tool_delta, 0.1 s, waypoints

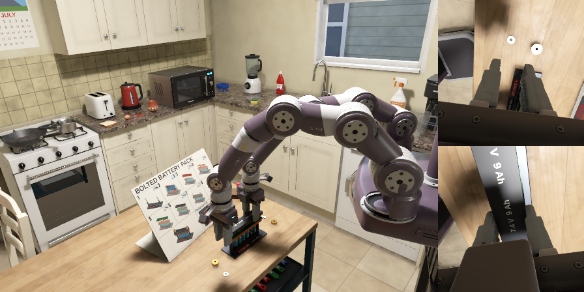R 86 725 989, 1 100 -1, -69 1 72, 37. L -21 676 801, 1 100 0, -69 1 72, 29. Base. Camera 831, -2 40 92, 100 5 0

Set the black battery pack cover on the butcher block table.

R500499479500499499492 L500500500500500499500 B501500499
